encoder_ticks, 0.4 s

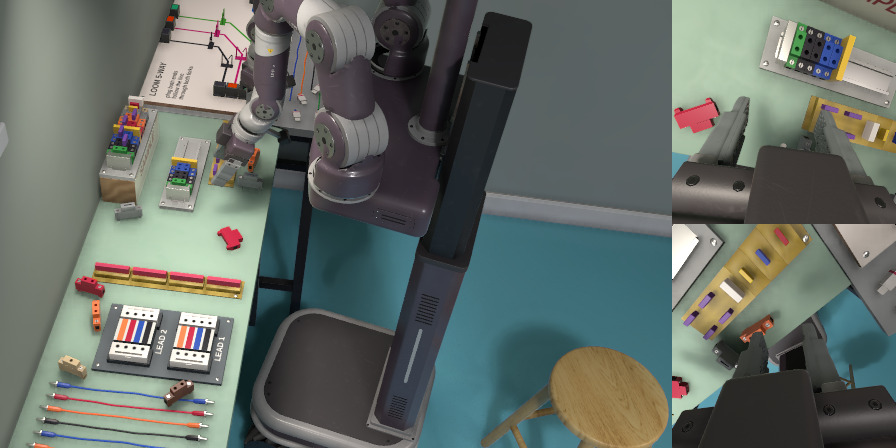R joints -1 23 47 104 1 5 19, 345 -185 123, 0 0 -100, -34 -94 0, 37. L joints -41 24 56 98 51 -23 9, 360 23 113, 42 5 -91, 32 -94 9, 67. Torso joints 803. Base. Camera -127 1296 1378, 12 -69 -72, -95 -28 11
2039,2311,2583,3236,2064,2108,2268,37,1585,2319,2681,3168,2633,1781,2148,67,803,0,0,2048

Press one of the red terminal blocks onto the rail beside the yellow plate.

2039,2311,2583,3236,2064,2108,2268,37,1563,2330,2667,3246,2805,1729,2193,67,802,0,0,2048
